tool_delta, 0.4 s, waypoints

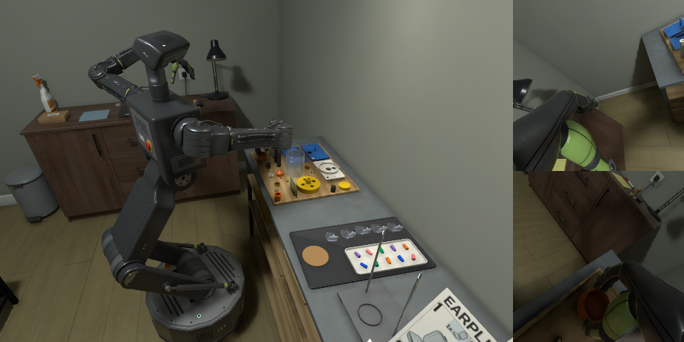R 11 774 1345, 1 100 1, -58 0 82, 50, tips 15 13 124, 23 77 125, 6 80 125, -9 40 58, -21 40 53. L -398 431 1557, 0 100 0, -80 0 -60, 96, tips 15 12 123, 21 -106 124, 4 -106 125, -13 -107 122, -28 -104 102. Base. Camera 815, -1 55 84, 100 3 0

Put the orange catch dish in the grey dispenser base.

R500500432500500500485t500511499i499494499m500494499r499502498l500501498 L500500500500500500500 B500500500
